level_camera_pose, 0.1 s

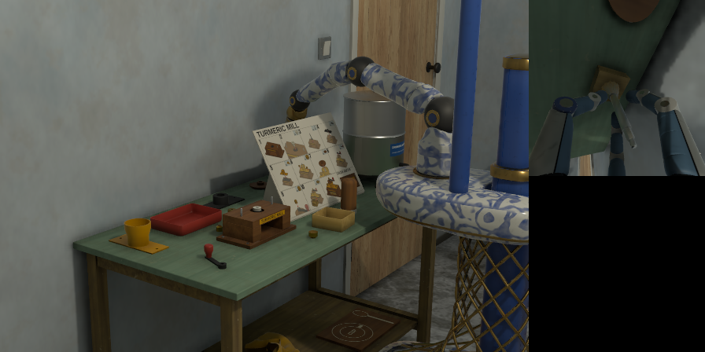R 69 681 2750, -22 94 27, -60 -35 72, 32, tips 0 -24 147, 21 12 147, -21 12 147. Base. Camera 750, 0 26 97, 100 0 0
R517670938478594527440465572032t500500500i500500500m500500500 B500500500

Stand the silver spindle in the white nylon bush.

R517670937478594527439465572022t500506500i495497500m505497500
